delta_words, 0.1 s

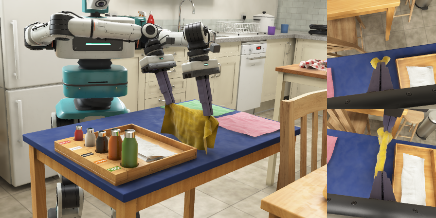R 35 340 1370, 33 87 -36, -73 0 -68, 2. L 156 341 1242, 20 96 -21, -73 0 -69, 1. Base. Camera 480, 1 26 97, 100 -3 0

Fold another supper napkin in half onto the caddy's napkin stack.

R left 16 down 12 near 6 tipaway 0 close 1 L left 16 down 12 near 7 tipaway 0 close 1 B500500500
